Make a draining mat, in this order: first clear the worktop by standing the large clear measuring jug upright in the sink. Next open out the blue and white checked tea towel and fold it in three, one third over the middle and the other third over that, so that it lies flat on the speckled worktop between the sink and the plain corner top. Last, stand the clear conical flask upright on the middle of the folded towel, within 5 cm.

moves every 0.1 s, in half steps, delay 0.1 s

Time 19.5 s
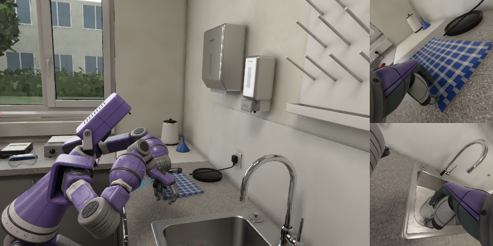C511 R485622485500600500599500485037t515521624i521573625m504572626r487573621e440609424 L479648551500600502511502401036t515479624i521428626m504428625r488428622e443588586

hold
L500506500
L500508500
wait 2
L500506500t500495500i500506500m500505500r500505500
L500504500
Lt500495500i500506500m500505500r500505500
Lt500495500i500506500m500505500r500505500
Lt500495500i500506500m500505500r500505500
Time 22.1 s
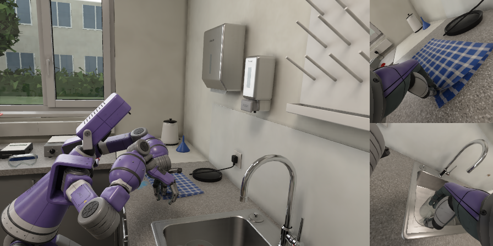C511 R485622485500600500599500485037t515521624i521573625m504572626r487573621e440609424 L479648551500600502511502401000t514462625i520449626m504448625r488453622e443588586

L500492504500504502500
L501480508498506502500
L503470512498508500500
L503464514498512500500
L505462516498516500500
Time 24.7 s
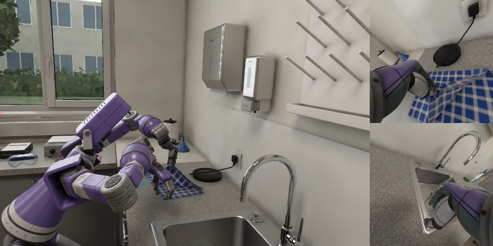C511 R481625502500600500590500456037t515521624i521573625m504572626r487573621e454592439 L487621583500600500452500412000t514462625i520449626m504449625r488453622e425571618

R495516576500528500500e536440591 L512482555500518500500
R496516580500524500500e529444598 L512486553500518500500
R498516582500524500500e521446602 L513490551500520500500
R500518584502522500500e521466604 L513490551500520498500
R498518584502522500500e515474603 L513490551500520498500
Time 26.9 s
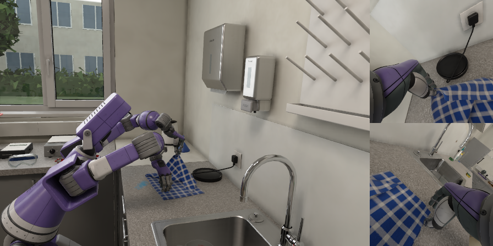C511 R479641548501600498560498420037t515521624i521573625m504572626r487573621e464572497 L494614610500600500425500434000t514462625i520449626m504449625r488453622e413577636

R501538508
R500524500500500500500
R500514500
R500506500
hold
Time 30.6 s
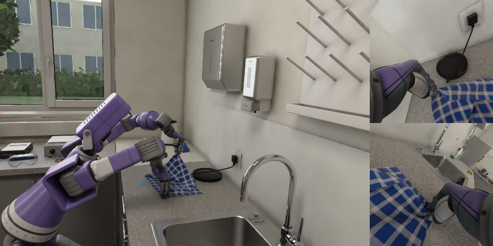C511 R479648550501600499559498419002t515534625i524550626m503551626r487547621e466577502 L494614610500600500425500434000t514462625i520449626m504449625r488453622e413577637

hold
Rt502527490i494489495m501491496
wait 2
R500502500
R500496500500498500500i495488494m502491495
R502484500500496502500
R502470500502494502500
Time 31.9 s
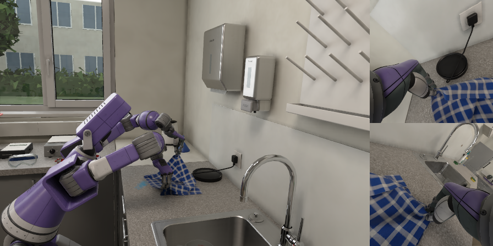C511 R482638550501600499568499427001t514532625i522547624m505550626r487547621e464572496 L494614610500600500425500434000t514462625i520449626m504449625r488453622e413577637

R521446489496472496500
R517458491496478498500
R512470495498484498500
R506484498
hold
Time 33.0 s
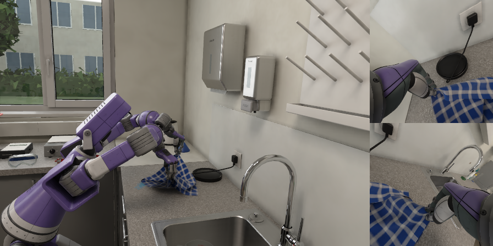C511 R487625547504600497583495444001t514532625i522547624m505550626r487547621e461566489 L494614610500600500425500434000t514462625i520449626m504449625r488453622e413577637

R485522463496508494500 L498500476
R481530453495512492500 L498500470
R480534448493514491500 L498500470
R477534450493514491500e499500488 L498500470
R479534452492514493500 L496500468
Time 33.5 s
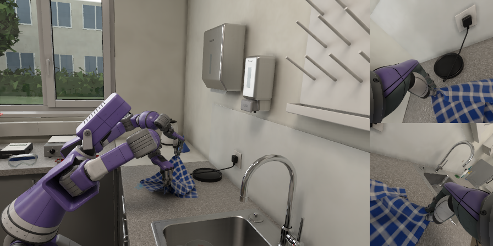C511 R483631538510599492578487438001t514532625i522547624m505550626r487547621e461567485 L493614604500600500425500434000t514462625i520449626m504449625r488453622e415576634

R481534455494516494500 L496498466
R485536457494516496500 L498498466
R489536459496518498500 L498500468
R492534469500516502500 L498502474
R495532482504512506500 L499500482
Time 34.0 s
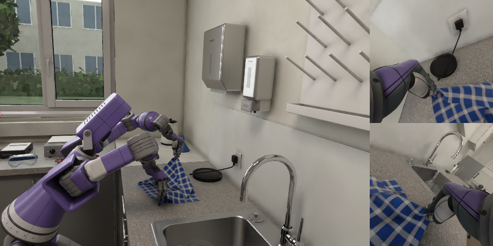C511 R479640526514598486567480429001t514533625i522547624m505550626r487547621e463569483 L492613596500600500425500434000t514462625i520449626m504449625r488453622e418575631

R499528492509508509500
R502526500513506511500 L500500498
R504520504513504511500
R502516504509504509500
R502508502506502504500
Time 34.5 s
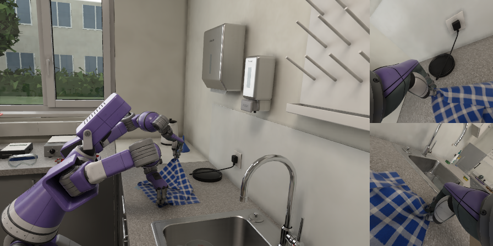C511 R478647524505600493563491423001t514532625i522547624m505550626r487547621e465574478 L492614593500600500425500434000t514462625i520449626m504449625r488453622e419575629

R500506502
hold
hold
R502506498t503524492i497491496m499494497r500502501
R502506496t502510496i499505501m499505499r499510501
R504506494502500502500t502494499i500520502m499516500r499519501
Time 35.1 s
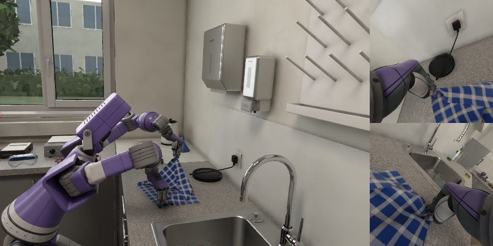C511 R479648524503600496562495422001t513533625i520548625m504551626r487549622e465575477 L492614593500600500425500434000t514462625i520449626m504449625r488453622e419575629

R504506494t502489499i501522500m500519499r500520500
R507504492t502485500i500522499m501517499
R505502492t501488500i500511499m501508500r501508499
R505502492t501491500i500503500m500503500
R504500494502500502500
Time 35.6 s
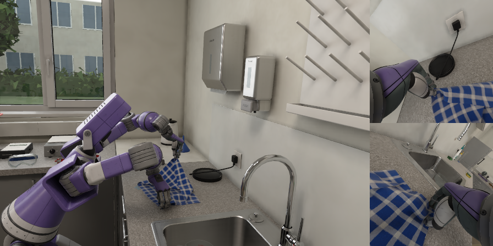C511 R480648522502600497562496422037t515521624i521573625m504573625r487571622e465576474 L492614593500600500425500434000t514462625i520449626m504449625r488453622e419575629

R504496494
R504490496t500498501e494490494
R502478500e492484495
R498464504t500504501e490480497
R493456510502500500500e488478499
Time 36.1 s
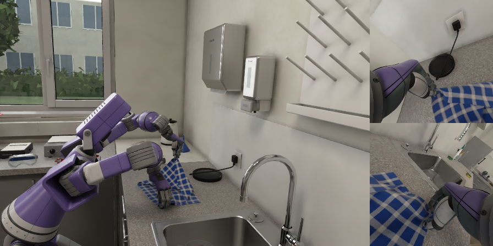C511 R480645522501600498562497422041t515516624i521572625m504573625r488573621e464574472 L492614593500600500425500434000t514462625i520449626m504449625r488453622e419575629

R491450517504500502500t499504500
R489454519
R491462515
R493478510
hold
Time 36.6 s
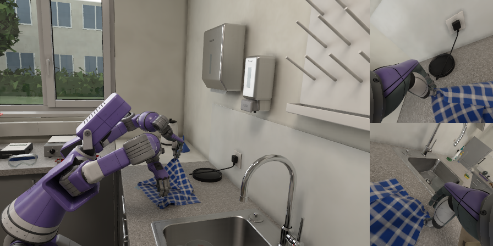C511 R478634525500600500562499422037t515521625i521572625m504573625r488573621e461569473 L492614594500600500425500434000t514462625i520449626m504449625r488453622e419575629

hold
hold
R497510512500502500500
R490520525500504500500
R485528541500508500500
R483534547500508500500
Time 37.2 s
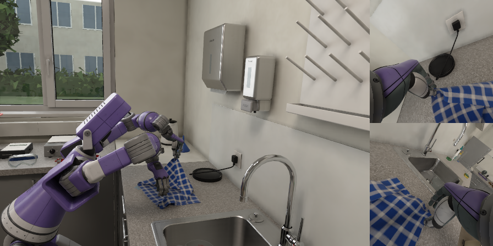C511 R477636528500600500561499421037t515521625i521572625m504573625r488573621e462569477 L492614593500600500425500434000t514462625i520449626m504449625r488453622e419575629

R485542541500506500500
R488546529500504500500e511516545
R493542518e508514531
R497534510
R498522504
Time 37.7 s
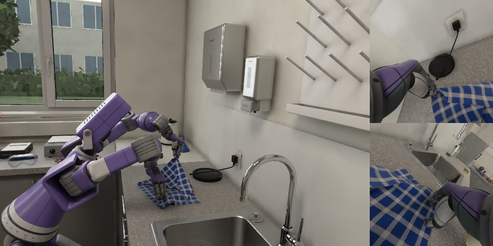C511 R474646537500600499557499418037t515521625i521572625m504573625r488573621e465573489 L492614593500600500425500434000t514462625i520449626m504449625r488453622e419575629

R494512502
R486504503
R478504504
R474504506m500499500
R471502508t500499500
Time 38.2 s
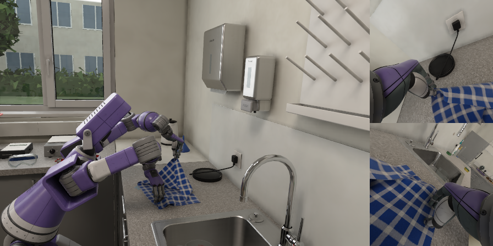C511 R471649538501600500557499418035t515522624i521572625m504573625r488573621e466574491 L492614593500600500425500434000t514462625i520449626m504449625r488453622e419575629

R469502508
R469504508m500500501
R471504508t499498500
R471504508
R473504510t498497500
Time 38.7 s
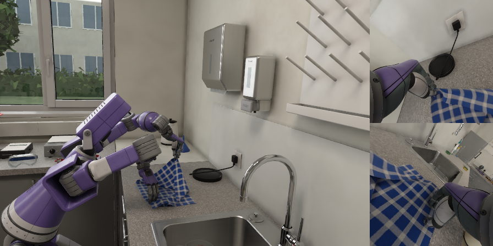C511 R464649540501600499557499418035t516523624i521572625m504572625r488573621e465574495 L492614593500600500425500434000t514462625i520449626m504449625r488453622e419575629

R471504512e492492524
R471504514e478470533
R473504512e463450538
R473504512e459448537
R473504512e464458534
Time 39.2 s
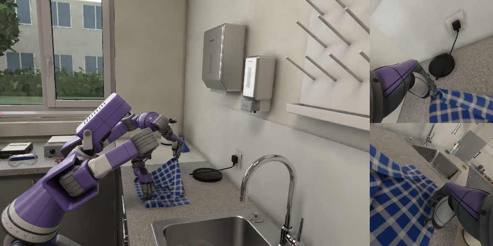C511 R457649543501600499557499418036t515522624i521572625m504572625r488573621e461568502 L492614593500600500425500434000t514462625i520449626m504449625r488453622e419575629

R479500509e474474522
R488494503
R496480498t499498501e501498488
R503464492t500499501e510502471
R508458478t501501500e507496454
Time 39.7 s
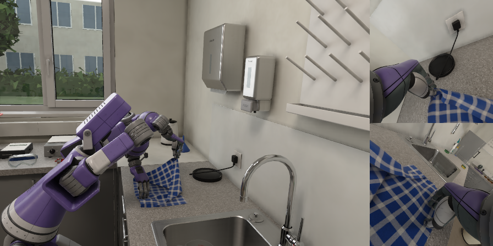C511 R453647544501600499557499418038t514520624i521572625m504572626r488573621e455561505 L492614594500600500425500434000t514462625i520449626m504449625r488453622e419575629

R511460463500498500500
R513462451500496500500
R513462451t500501500m500500499
R513468457500498500500
R510476467500498502500
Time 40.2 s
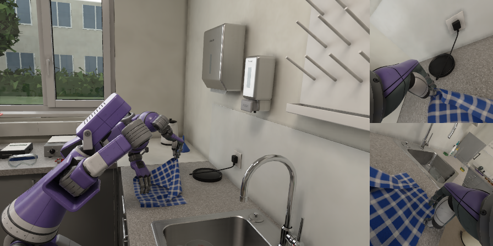C511 R456637535501600500559500419036t515521624i521572625m504572626r488573621e455559490 L492614593500600500425500434000t514462625i520449626m504449625r488453622e419575629

R507486480
R503496492
hold
hold
R503502490504500502500
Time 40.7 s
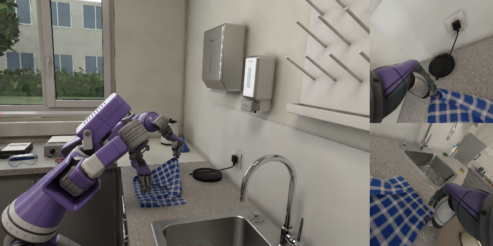C511 R457633530500600500559500420036t515521625i521572625m504572625r488573621e455558484 L492614594500600500425500434000t514462625i520449626m504449625r488453622e419575629

R508502478510502505500
R513502461517504509500e510530416
R518504447523506514500e512554387
R520508437525506516500e505570370
R521508433527506518500e491582367
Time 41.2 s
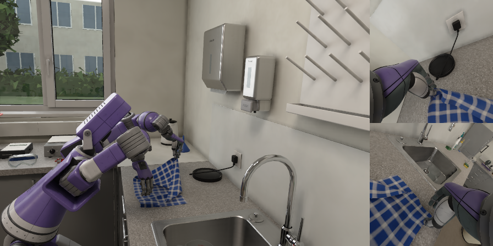C511 R459634524494599511557513419036t515521625i521572625m504572625r488573621e456564468 L492614594500600500425500434000t514462625i520449626m504449625r488453622e419575629

R521506433527506518500e475582374
R521508431529508518500e460588379
R521508431529508516500e449588392
R521508431529508516500
R521508433527506516500
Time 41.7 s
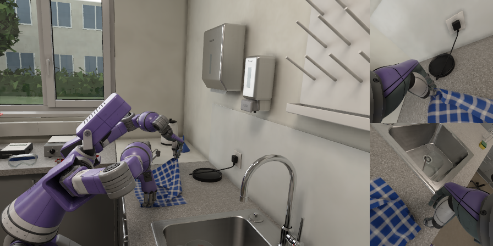C511 R464636507480591537548542423036t515521625i521572625m504572625r488573621e449586436 L492614593500600500425500434000t514462625i520449626m504449625r488453622e419575629

R521508433527508518500
R518508437527508518500
R518508441525506516500
R515506455519504511500
R508504470512504507500
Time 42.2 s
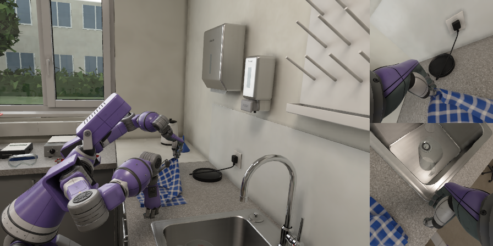C511 R469637491470575559535566434036t515521625i521572625m504572625r488573621e432601420 L492614593500600500425500434000t514462625i520449626m504449625r488453622e419575629

R505502486506502502500
hold
R500500500
hold
R498500504
